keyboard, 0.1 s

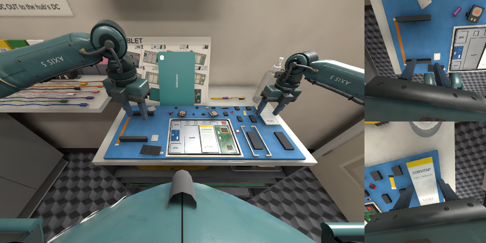R 372 353 400, 0 100 1, 100 0 0, 66. L -149 271 297, 0 100 0, 96 0 -28, 45. Base. Head 0 46. Camera 387, 0 72 70, 100 0 0

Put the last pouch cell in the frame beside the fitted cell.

R> x17
